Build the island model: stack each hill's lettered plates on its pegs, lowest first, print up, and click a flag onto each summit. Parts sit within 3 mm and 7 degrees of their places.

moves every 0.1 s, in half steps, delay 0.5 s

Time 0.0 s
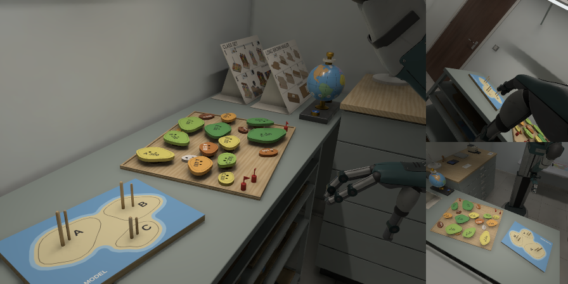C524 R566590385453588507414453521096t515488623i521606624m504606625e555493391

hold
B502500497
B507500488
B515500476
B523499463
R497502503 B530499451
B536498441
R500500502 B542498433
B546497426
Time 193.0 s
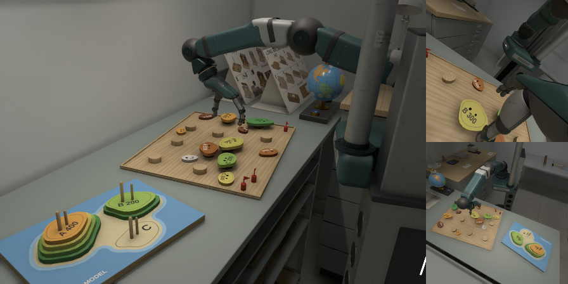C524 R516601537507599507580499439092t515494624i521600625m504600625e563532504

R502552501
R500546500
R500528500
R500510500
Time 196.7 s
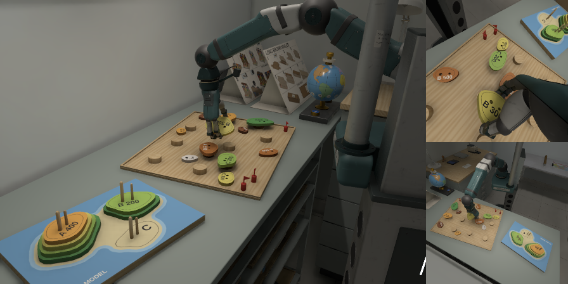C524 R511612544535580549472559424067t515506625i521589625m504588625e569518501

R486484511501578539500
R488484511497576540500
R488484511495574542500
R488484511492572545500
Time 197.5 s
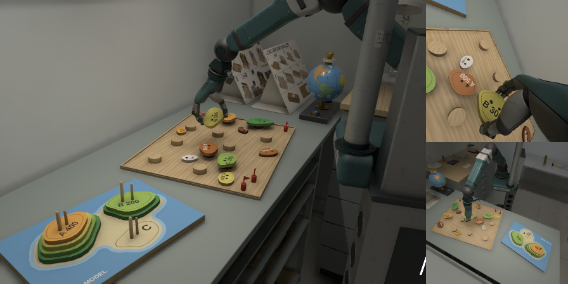C524 R504606548533594512406531516067t515506625i521589625m504588625e579504499

R499496502493520516500
R500498502497508507500
hold
R500500500
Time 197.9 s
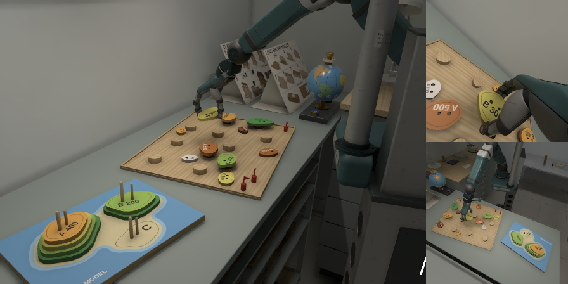C524 R500603550504600495419506558067t515506625i521588625m504588625e584498498

B499500499
B493500490
B480500474
R502498500 B466501458
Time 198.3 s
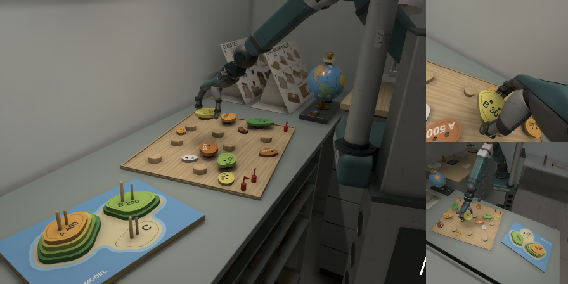C524 R499602550489599490430499571067t515506625i521588625m504588625e585497498

R501498498 B456502450
B450502442
B450502440
B454501444
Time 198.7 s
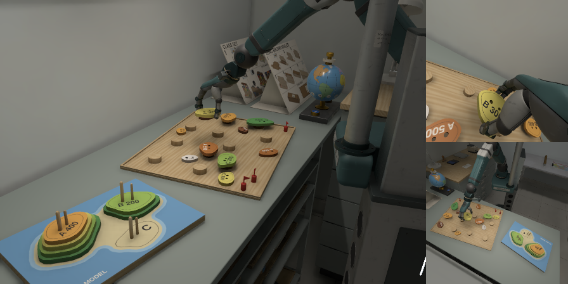C524 R500603551489599490431499572067t515506625i521588625m504588625e586497497

B463501455
B476500471
R500500502 B490499488
B495499499
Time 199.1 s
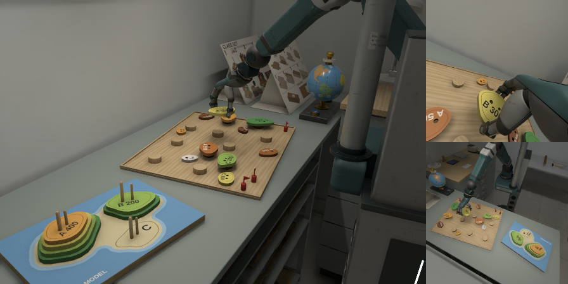C524 R513602555488599492443499582067t515506625i521588625m504588625e588497488

B490499499
R500498498 B480499499
B471499500
B463499502
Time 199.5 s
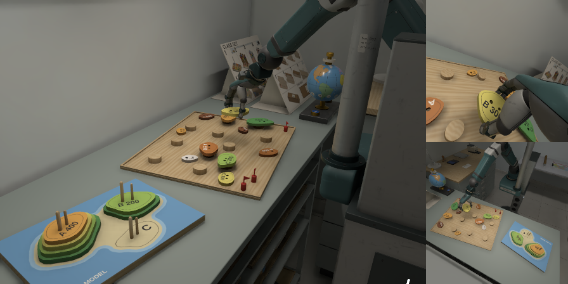C524 R523602554487599494455499589067t515506625i521588625m504588625e589497478

R500500500 B455499502
B448499502
B442499501
B437499501
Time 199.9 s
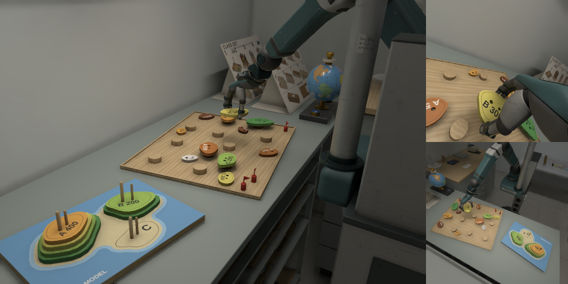C524 R521602551487599494455499589067t515506625i521588625m504588625e586497475

B432499501
B429499501
B426500500
B424500500
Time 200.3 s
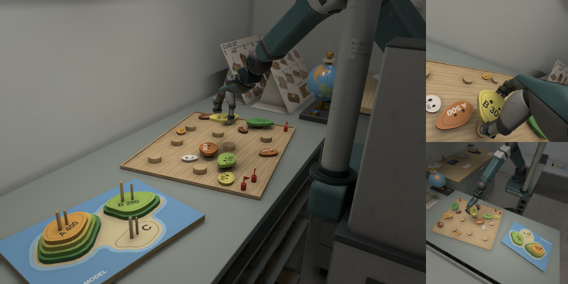C524 R510602536487599494454499589067t515506625i521588625m504588625e577497460

B424500501
B424499503
B426500503
B428500502
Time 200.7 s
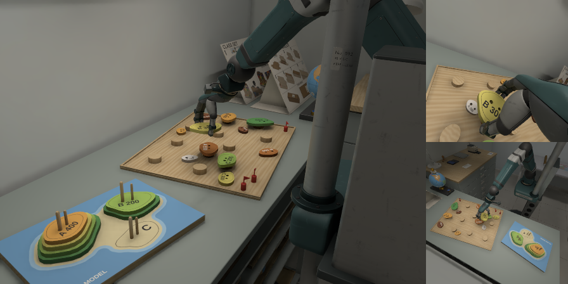C524 R495602512487599494454499589067t515506625i521588625m504588625e562497437

B432500501
B435500502
B441500502
B447500502
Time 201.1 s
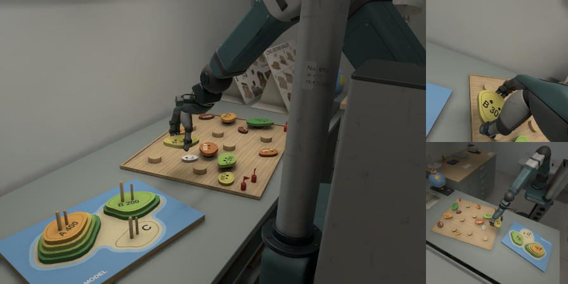C524 R479602485487599494453499588067t515506625i521588625m504588625e546497410

B454500502
B461500501
B468500501
B477500501
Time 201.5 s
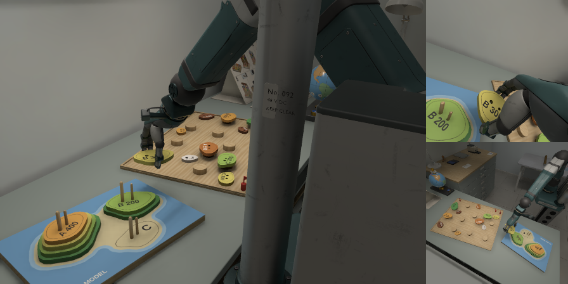C524 R463602460487599494453499588067t515506625i521588625m504588625e531497385

B485500501
hold
hold
hold
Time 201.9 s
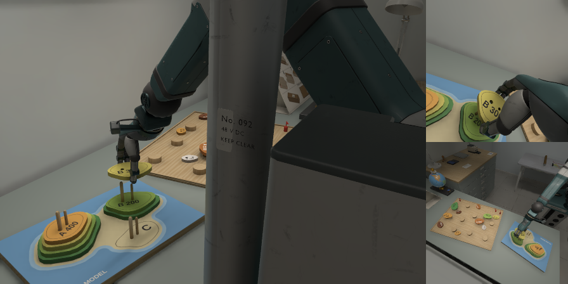C524 R453602443487599494453499588067t515506625i521588625m504588625e521497368

hold
hold
hold
hold
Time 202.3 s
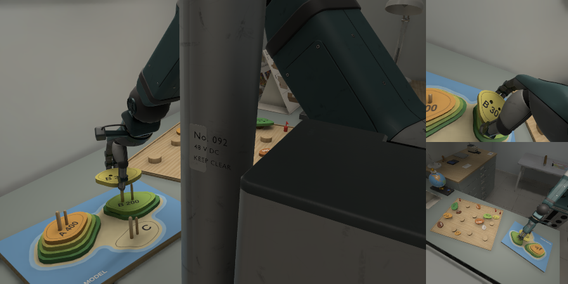C524 R449602437487599494452499588067t515506625i521588625m504588625e517497362

hold
hold
hold
hold
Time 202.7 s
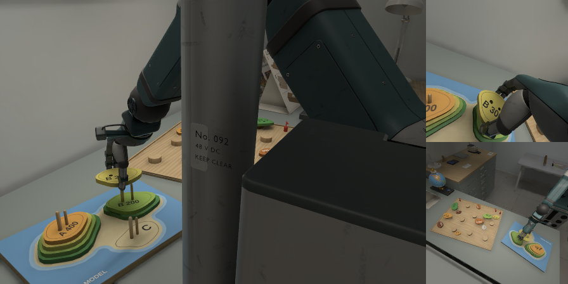C524 R449602437487599494452499588067t515506625i521588625m504588625e517497362

hold
R511508522501500498500
R522516540503500495500
R521522538
R512524524501500498500t500524497i498484499m502492499
R506524509
R503522503
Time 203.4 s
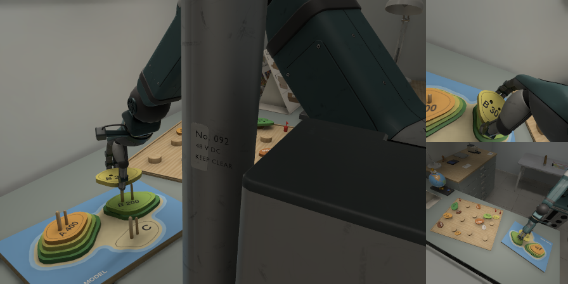C524 R449602437487599494452499588067t515506625i521588625m504588625e517497362

R502512501
hold
hold
hold
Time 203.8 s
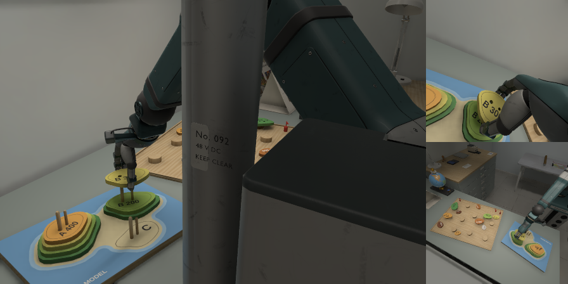C524 R452607444490599495452499588067t515506624i521588625m505588625e517501367

R500510500
R502520500t502524498m500492499
R502528500
R500532500
R500540500
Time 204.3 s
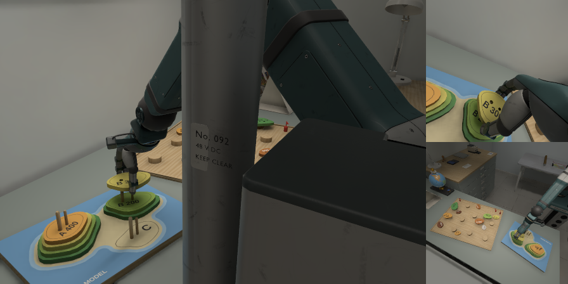C524 R453609444490599495452499588067t514506624i521588625m505588625e516502368

R500542500
R502528500
hold
hold
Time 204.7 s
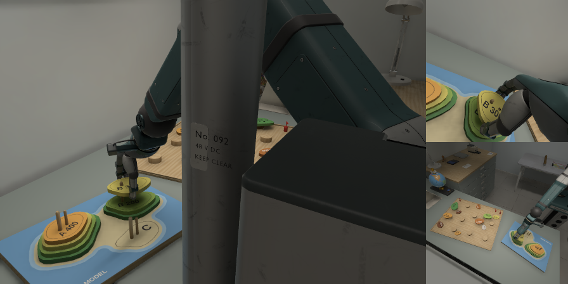C524 R453614444490599496452499588067t515506624i521588625m505588625e516504369

hold
Rt501518499i499488500m501494500
Rt500506500i500496500m500498500
Rt500499500i500501500m500501500
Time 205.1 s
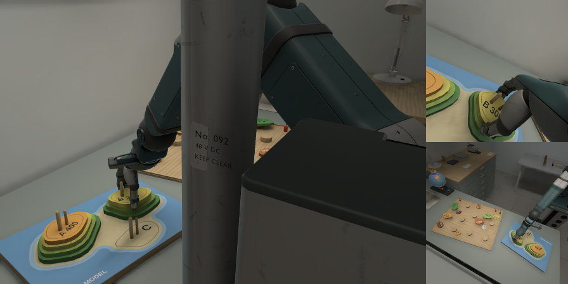C524 R453620444490599496452499588067t515506624i520588625m504588625e514508372

Rt500497500i500503500m500503500
Rt500495500i500505500m500505500
Rt500489500i500510500m500511500
Rt500491500m500508500
Rt500495500i500503500m500503500
R500494500
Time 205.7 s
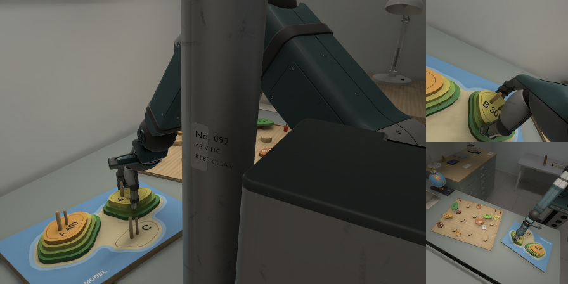C524 R453620444490599496452499588070t515505624i521590625m504589625e514508372

R500468500t500501500i500498500m500499500
R502442501
R519428518500506500500
R540432538500512500500
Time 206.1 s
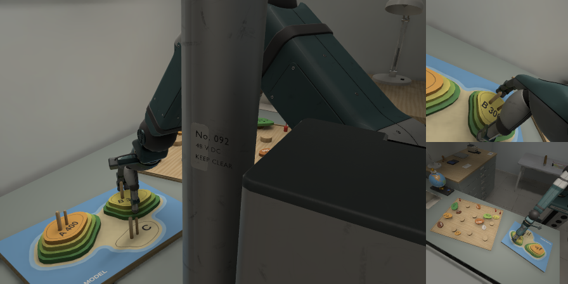C524 R453620444490599495452499588089t515495624i521600625m504599625e514508372

R564452565499518502500
R585474583499522502500
R595488593499524502500
R598490596500524502500
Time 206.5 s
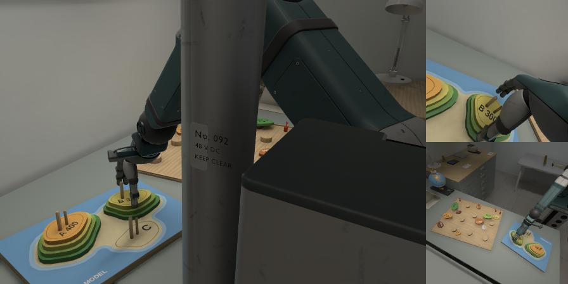C524 R453616444490599496452499588088t515495624i521598625m504598625e515505370

R597492592500522502500
R592492586500522502500
R575492569500518502500
R555494551500512500500
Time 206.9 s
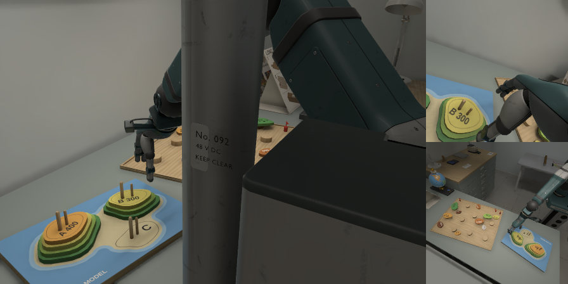C524 R464604456488599496463499593088t515495624i521598625m504598625e522502371

R531496528
hold
hold
R502500500
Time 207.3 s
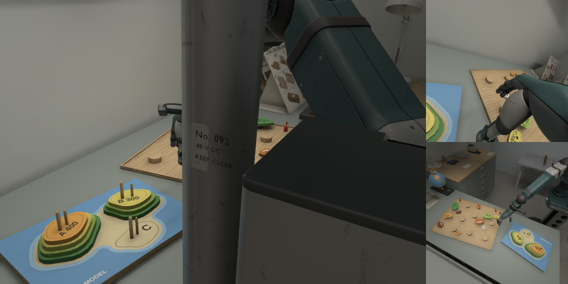C524 R483603475486599498479499598088t515495624i521598625m504598625e529506379

hold
B504500500
B511500500
B521500500
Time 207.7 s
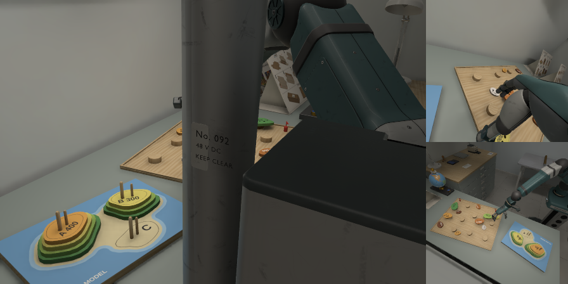C524 R490602482486599498484499599088t515495624i521598625m504598625e532508381

B529500500
B538500500
B544500500
B552500500
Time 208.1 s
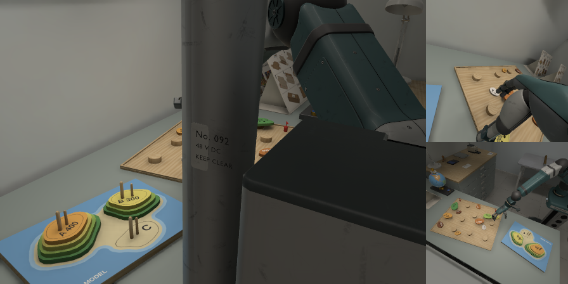C524 R490602482486599499484499599088t515495624i521598625m504598625e532508382

B558500500
B564500500
B567500499
B570500499
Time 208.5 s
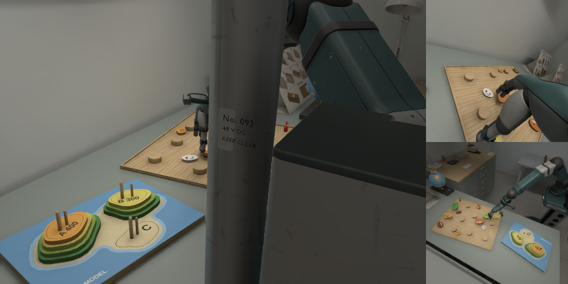C524 R496602491486599499484499599088t515495624i521598625m504598625e537508391

B574500500
B576500500
B576500500
B575500500
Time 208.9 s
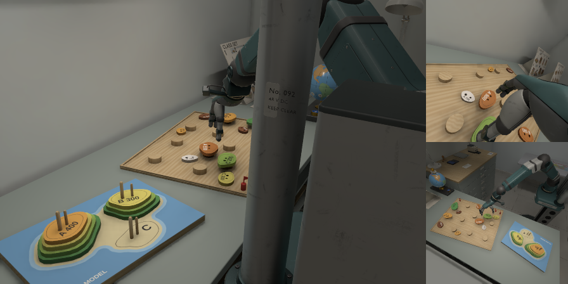C524 R506602508486599499484499599088t515495624i521598625m504598625e549508411

B574500500
B572500500
B568500500
B563500500
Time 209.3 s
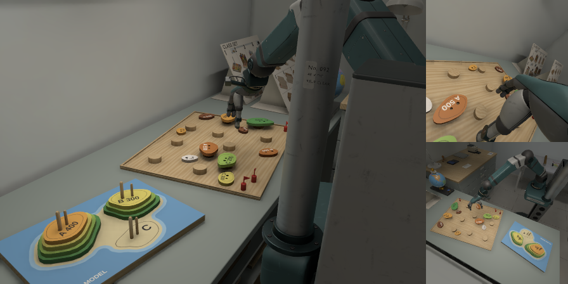C524 R523602537486599499484499599088t515495624i521598625m504598625e564508437

B558500499
B552500499
B544500500
B537500500
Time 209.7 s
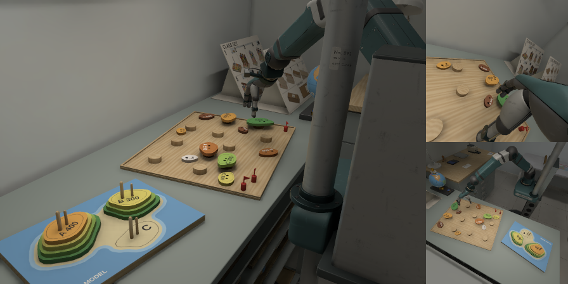C524 R538602563486599499484499599088t515495624i521598625m504598625e579508463

B529500500
B521500500
B512500500
hold
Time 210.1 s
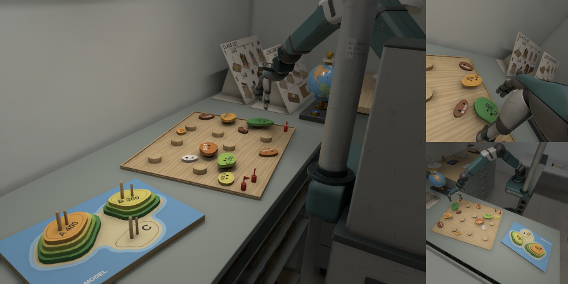C524 R551602584486599499484499599088t515495624i521598625m504598625e592508484

hold
hold
hold
hold
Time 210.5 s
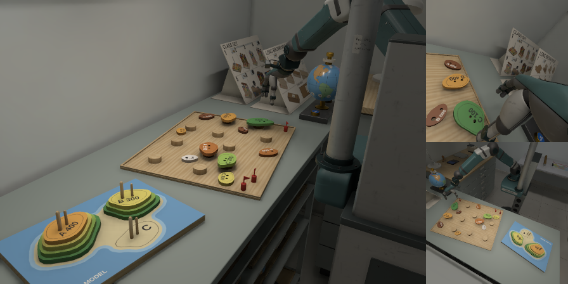C524 R557602595486599498484499599088t515495624i521598625m504598625e598508495

hold
hold
hold
hold
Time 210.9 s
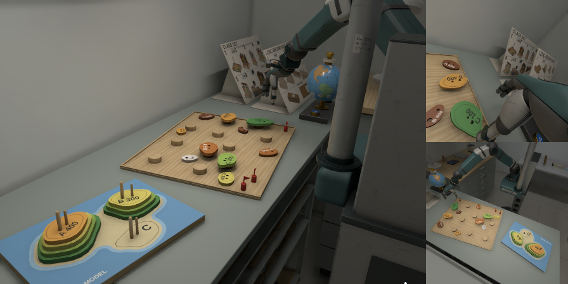C524 R557602596486599499484499599088t515495624i521598625m504598625e599508496

hold
R482522494500498500500t500503501i500498501
R465546490500496502500t500510501i500493501m500497500
R460562487500496502500t500505501i500496501m500498500
R469562491500496502500t500512501i500493501m500496500
R482560494t500496499i500503499m500499500
R491558498m500501500
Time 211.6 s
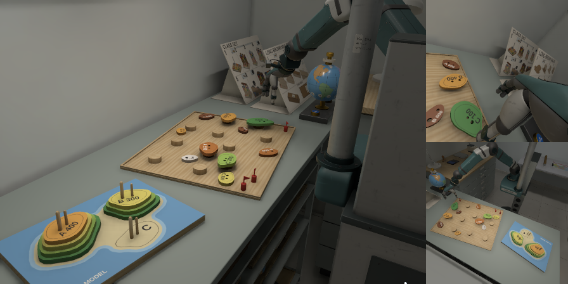C524 R557602596486599499484499599088t515495624i521598625m504598625e599508496

R498554499m500501500
R500548498
R500530500
hold
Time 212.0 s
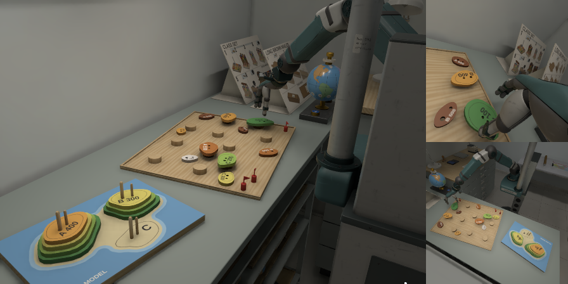C524 R550614594485599498481499598074t515505626i521591627m504595625e595513498

hold
hold
Rt500512500i500488500m500488500
hold
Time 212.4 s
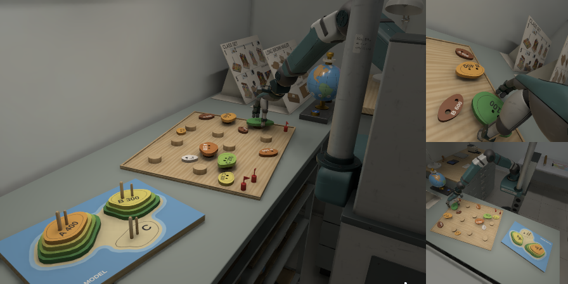C524 R550625593485599498481499598083t515498624i521596625m504596625e593520501

Rt500511500i500488500m500488500
Rt500510500m500494500
Rt500507500m500499499
Rt501516499i500491500m500497499
Rt501523498i500486499m500494499
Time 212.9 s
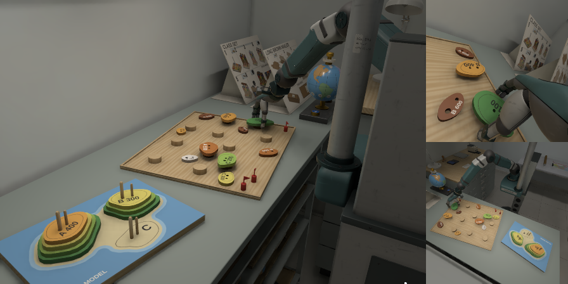C524 R550625594485599498481499598079t515500624i521594625m504594625e593521502

Rm500493499
Rt502523497i500484498m500490499
hold
hold
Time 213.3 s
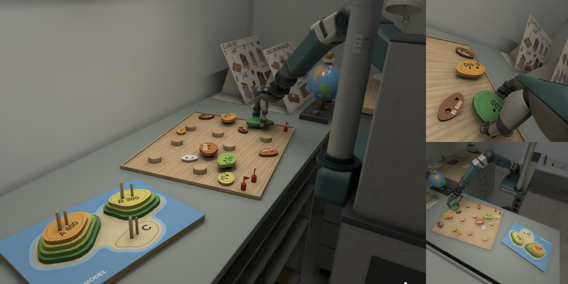C524 R550625594485599498481499598063t515508625i521585625m504585625e593521502

Ri499485499
hold
R499486496500498498500
R494462491499494496500
R481452480497480486500
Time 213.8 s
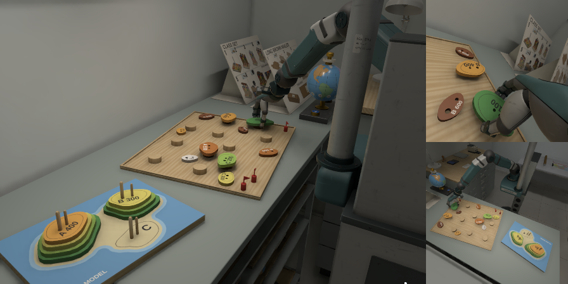C524 R550625594485599498481499598061t515509625i521584625m504584625e593521502

R466464461494462475500
R450482444492446465500
R439490432491434459500
R436492427491426459500
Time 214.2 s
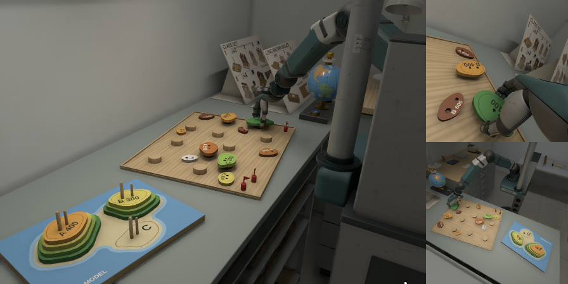C524 R550624593485599498481499598061t515509624i521584625m504584625e593520501

R435494423489422460500
R435494423487422462500
R437494422488420464500
R439494422488420468500
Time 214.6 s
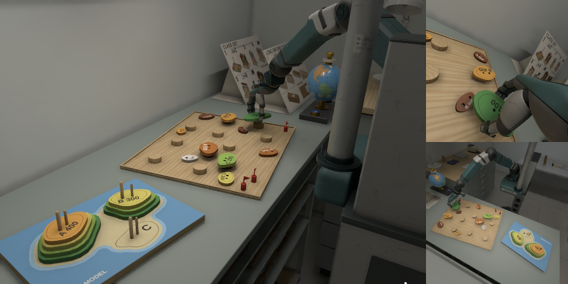C524 R544617586502600494459507591061t515509624i521584625m504584625e590515497

R439494422487420470500
R441494421487420472500
R443494421486418475500
R447494422484418475500t500523497
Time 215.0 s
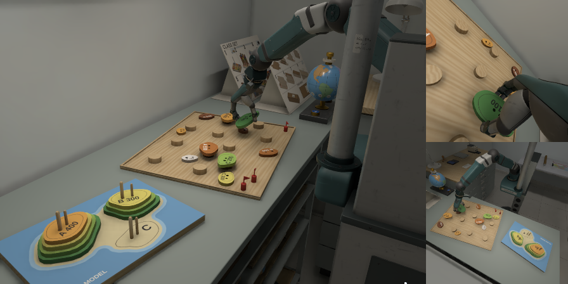C524 R533616571533594497423529557061t515509624i521584625m504584625e582516493

R453494421482418477500
R461494419481418480500
R469492419481418480500
R477492417477418481500
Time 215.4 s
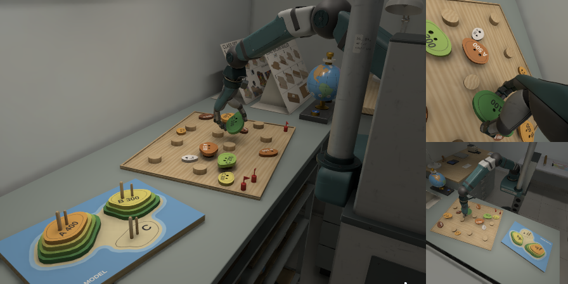C524 R522614556550585514414550505061t515509624i521584625m504584625e573519489

R481492418476418483500
R485492417474420484500
R487490419472420484500
R486492421468420487500
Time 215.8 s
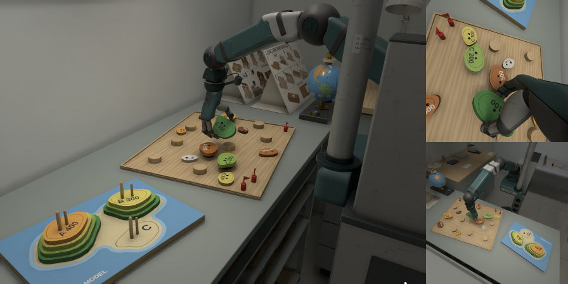C524 R512613540549580535436560453061t515509624i521584625m504584625e564522483

R486490421466420487500
R484490422464422488500
R484490422460424489500
R484492424458426489500
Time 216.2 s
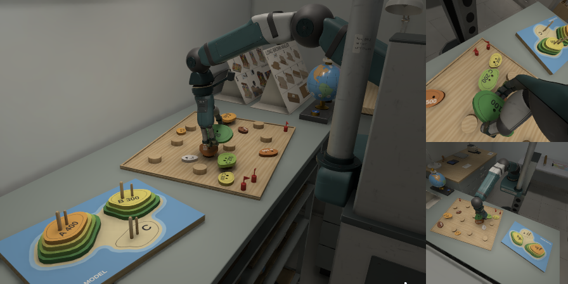C524 R507611524535581547482555418061t515509624i521584625m504584625e559522476

R483490426457430490500
R486492438461440491500
R488494449468452493500
R493496469478470495500
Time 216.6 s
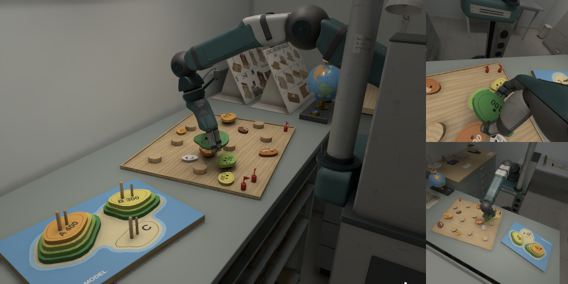C524 R503609507517589541536534413061t515509624i521584625m504584625e554523469

R497498486
R500500498498496499500
R502500501500500500500
hold
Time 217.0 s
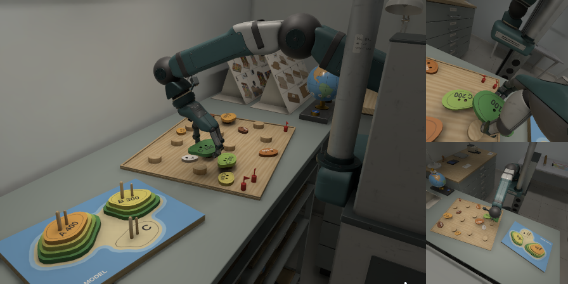C524 R500608491509597520576507435061t515509624i521584625m504584625e549527462

hold
R500500500 B497500501
B487500505
B473500510
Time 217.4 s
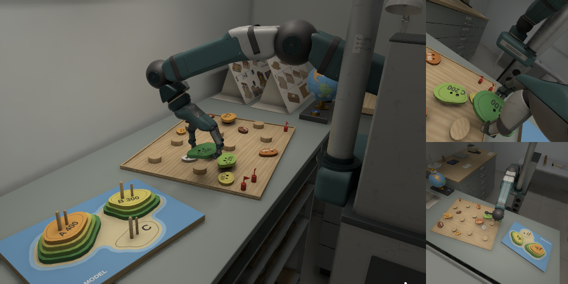C524 R499608486509599512584499446061t515509624i521584625m504584625e547530461

B459499515
B448499519
B440499521
B435499522
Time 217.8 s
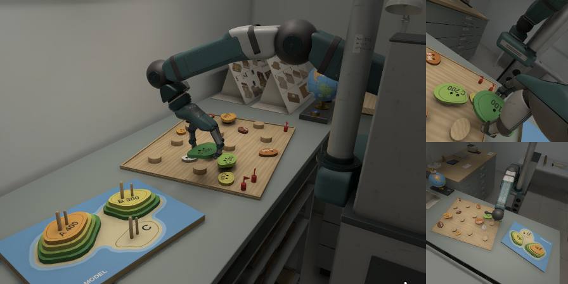C524 R499608486509599512584499446061t515509624i521584625m504584625e547530461

B434499524
B437499523
B444499521
B454499517
